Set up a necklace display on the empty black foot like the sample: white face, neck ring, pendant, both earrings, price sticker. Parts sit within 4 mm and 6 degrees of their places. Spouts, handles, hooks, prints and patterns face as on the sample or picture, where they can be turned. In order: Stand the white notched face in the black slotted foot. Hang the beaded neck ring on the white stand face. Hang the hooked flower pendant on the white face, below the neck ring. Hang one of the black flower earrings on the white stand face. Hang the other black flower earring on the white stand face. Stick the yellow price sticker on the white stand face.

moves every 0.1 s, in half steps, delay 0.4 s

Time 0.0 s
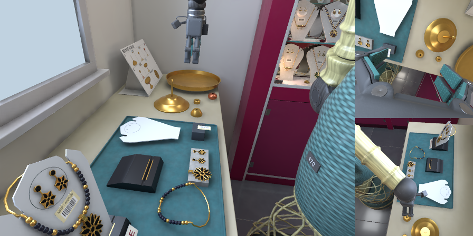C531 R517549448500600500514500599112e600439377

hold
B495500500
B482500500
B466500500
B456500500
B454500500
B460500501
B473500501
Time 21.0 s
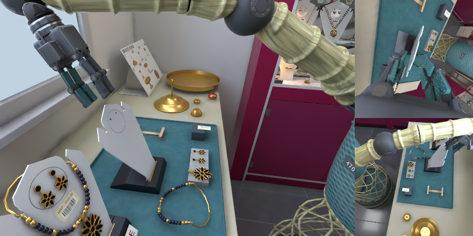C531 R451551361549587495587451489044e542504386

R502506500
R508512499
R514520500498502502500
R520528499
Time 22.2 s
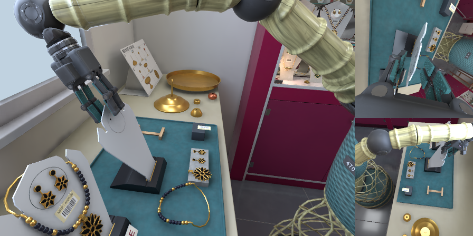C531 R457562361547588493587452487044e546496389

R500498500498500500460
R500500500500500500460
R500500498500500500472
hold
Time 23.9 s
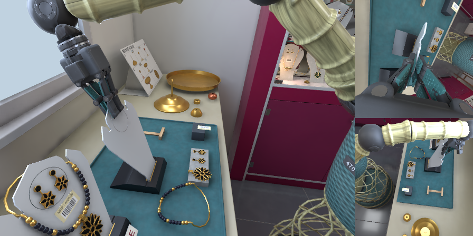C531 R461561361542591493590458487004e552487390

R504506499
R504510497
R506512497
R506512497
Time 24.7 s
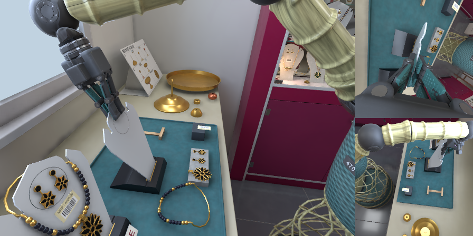C531 R461562361542591493590458487003e552487390

hold
R500500500
hold
hold
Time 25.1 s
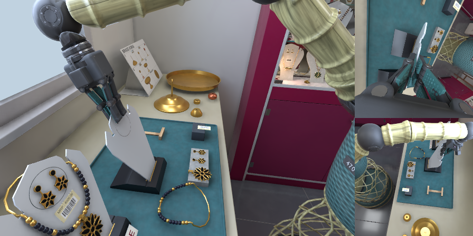C531 R462564361542591493590458487003e553486390

hold
hold
hold
R500500498500500500528
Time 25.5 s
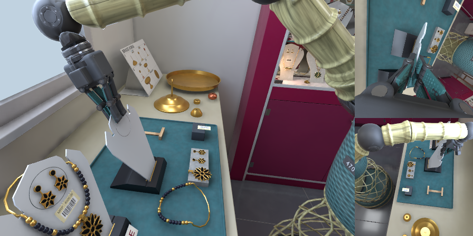C531 R462564361542591493590458487003e553486390

hold
hold
hold
hold
hold
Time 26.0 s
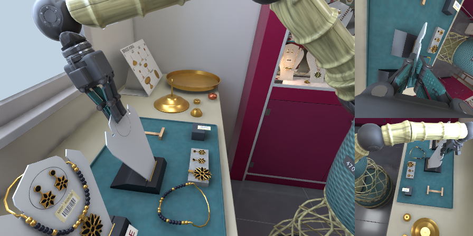C531 R462564361542591493590458487007e553486390

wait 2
R496490501
R490478502
R482462503
R480448503
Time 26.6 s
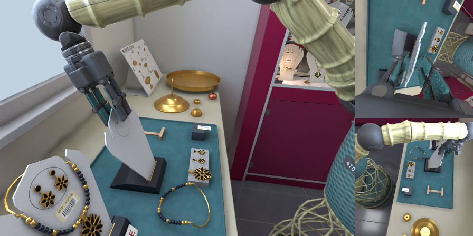C531 R462564361542591493590458487034e553486390

R485438496501500504500
R500438486501500506500
R528454471504500510500
R554478457502500512500
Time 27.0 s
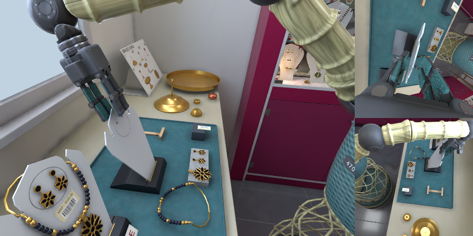C531 R460559361542591493590458487034e552487389

R570506446502500514500e573418486
R574530445503500516500
R571552448503500516500
R567564451502500514500
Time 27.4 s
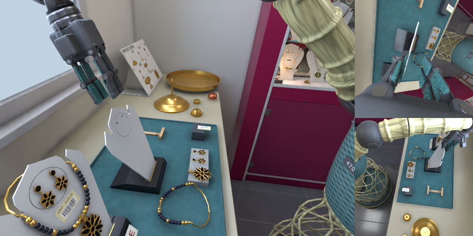C531 R460547358538592494591462487034e556483387

R560574456502500514500
R551582463502500514500e535476476
R542590469503500516500e521486482
R536594472503498516500e504496501
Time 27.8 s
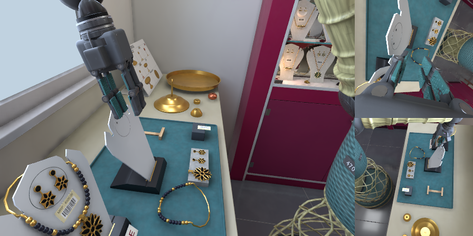C531 R475553347527596496595473486034e571467382

R528596475500498514500e494506499
R521598480500500514500e492512479
R514598484502500514500e483518484
R510590486502500514500e475522496
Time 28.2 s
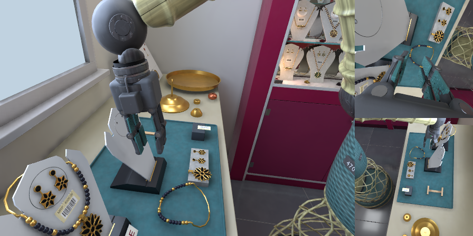C531 R487571338516599498598484486034e579461376

R505568493502500510500e481516495
R503542495501500506500
R501518496501500504500
hold
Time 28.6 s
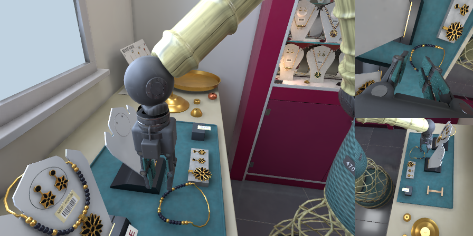C531 R492593333506600500599494487034e576464374

hold
hold
hold
R498506500
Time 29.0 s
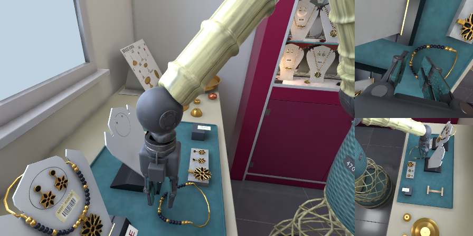C531 R492603332501600501599500487034e573467372

R498516502
R498526500498500502500
R498532500
R498528500
